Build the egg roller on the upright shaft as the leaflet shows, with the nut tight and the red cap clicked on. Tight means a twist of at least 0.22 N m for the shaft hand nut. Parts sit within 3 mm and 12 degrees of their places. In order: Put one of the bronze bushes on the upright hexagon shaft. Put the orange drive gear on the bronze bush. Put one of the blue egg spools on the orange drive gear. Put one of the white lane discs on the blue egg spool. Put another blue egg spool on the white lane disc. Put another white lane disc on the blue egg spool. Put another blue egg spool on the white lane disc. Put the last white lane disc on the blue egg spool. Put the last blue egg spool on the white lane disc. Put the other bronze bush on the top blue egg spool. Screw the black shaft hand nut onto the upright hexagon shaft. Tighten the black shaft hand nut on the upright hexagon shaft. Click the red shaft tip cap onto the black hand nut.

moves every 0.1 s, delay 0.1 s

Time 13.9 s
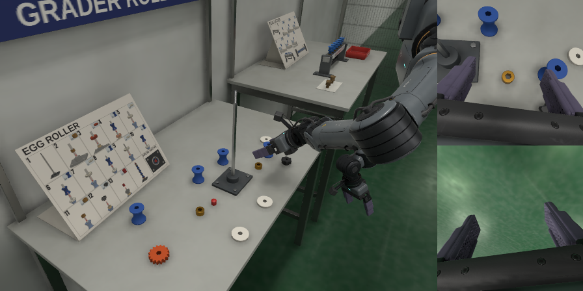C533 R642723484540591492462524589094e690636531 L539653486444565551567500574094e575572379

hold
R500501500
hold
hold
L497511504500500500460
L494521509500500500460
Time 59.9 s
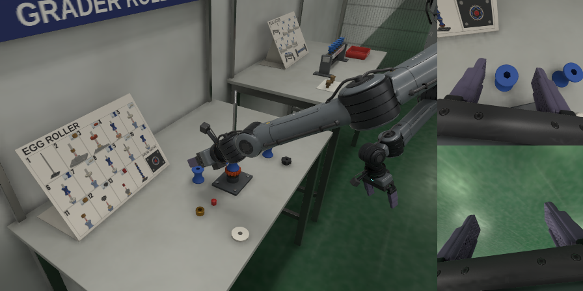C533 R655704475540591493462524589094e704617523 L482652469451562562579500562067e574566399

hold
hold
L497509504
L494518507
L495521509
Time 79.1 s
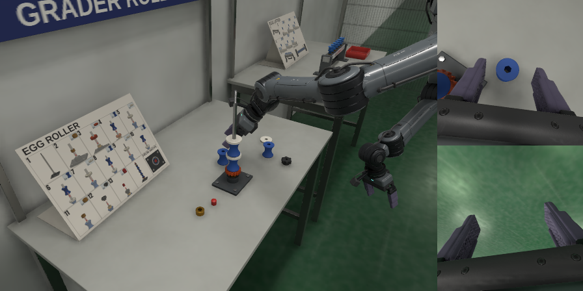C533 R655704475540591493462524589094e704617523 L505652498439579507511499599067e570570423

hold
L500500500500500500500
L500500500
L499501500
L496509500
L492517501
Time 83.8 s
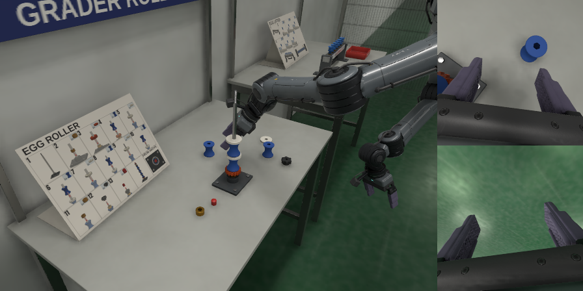C533 R655704475540591492462524589094e704617523 L504653498440579506510500599078e570571425

L483500516500505500500
L476500524500507501500
L474500527500509501500
L478499522501508501500
L484499515501506501500
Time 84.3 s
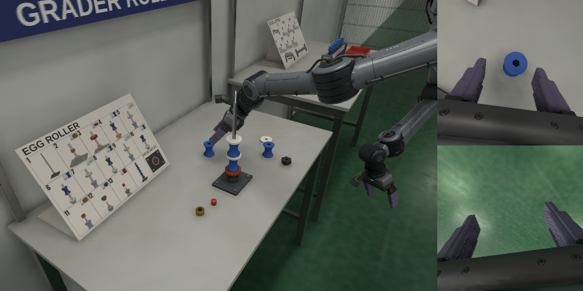C533 R655704475540591493462524589094e704617523 L493653509440579513522500598068e570569436

L492499507
hold
hold
L495510501
L491519502
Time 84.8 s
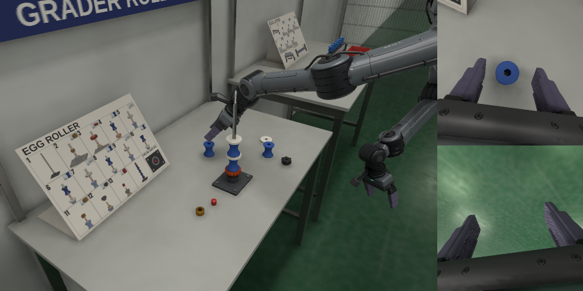C533 R655704475540591492462524589094e704617523 L490653511440579516526500597068e570569441

L493521504
L494519503
L496517501
L499514500
L500508500
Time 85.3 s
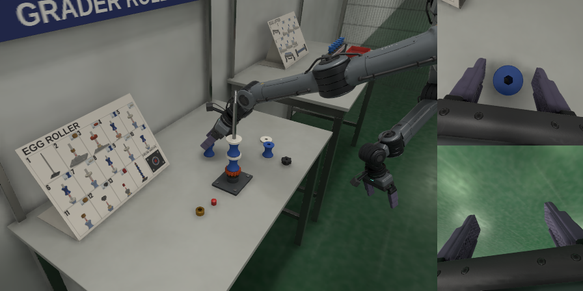C533 R655704475540591492462524589094e704617523 L486663513440579516526500597068e575573453

hold
hold
L500500500500500501460
L500500500500500500460
L500500499500500500460
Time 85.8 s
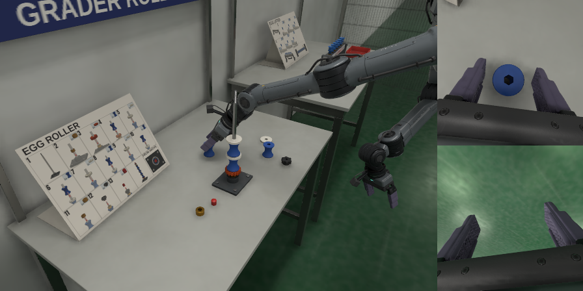C533 R655704475540591492462524589094e704617523 L486665513440578516526500597068e577574455

L500499500
L500500500500500500460
L500500500500500500460
L500500500500500500490
L500500500500500500490
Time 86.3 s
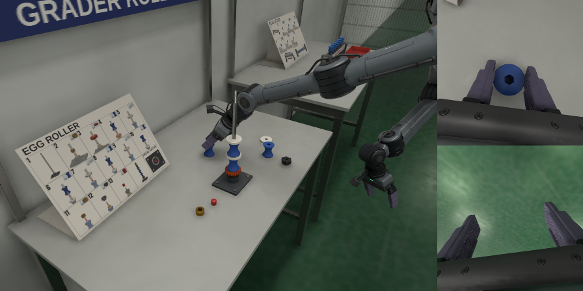C533 R655704475540591492462524589094e704617523 L486665513440578516526500597043e576574454

L500500500499500500490
hold
L500500500500500500500
hold
hold
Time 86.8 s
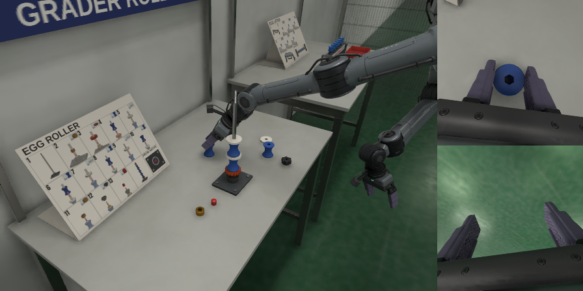C533 R655704475540591492462524589094e704617523 L486665513440578516526500597043e576574455

hold
hold
L500486500
L501471499
L501459494500502500500
L503453491500504500500
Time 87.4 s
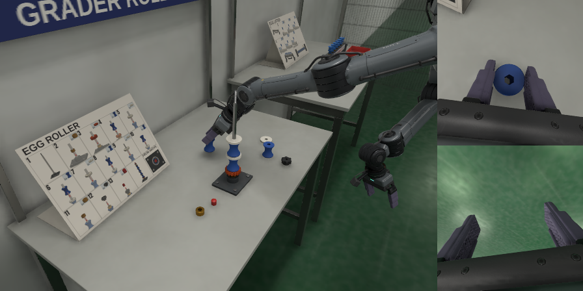C533 R656704475540591492462524589094e704617523 L487657512440578516526500597043e573571449

L506450488500506499500
L507451487500507499500
L507451485500506500500
L507451485500506500500
L507451486500507499500
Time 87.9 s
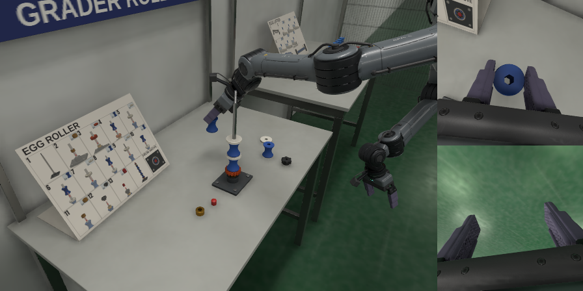C533 R655704475540591492462524589094e704617522 L490630505441578523536500593043e566559426

L507451486500507499500e497473475
L507451486500506500500
L507451486500506500500
L507451486500507499500
L508451485500507499500
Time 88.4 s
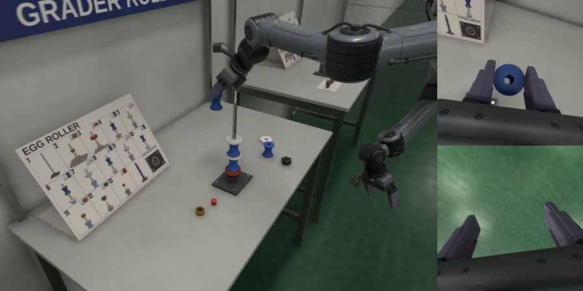C533 R656704475540591492462524589094e704618523 L494603497445578530548500588043e565546411

L508452484500507500500
L509453482499507500500
L512455479499507499500
L515460475500508499500
L518476467500508500500
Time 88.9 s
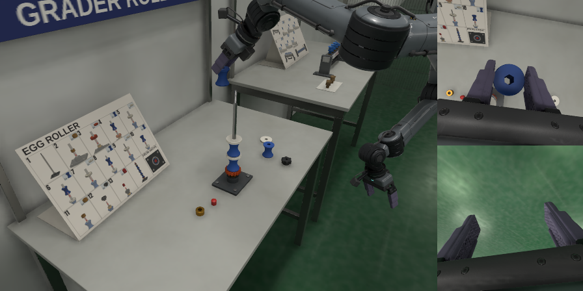C533 R655704475540591492462524589094e704618523 L500577487449578536559500581043e568535399

L520493463500507500500
L519504468500506499500
L514506477500504499500
L507504488500502500500
hold
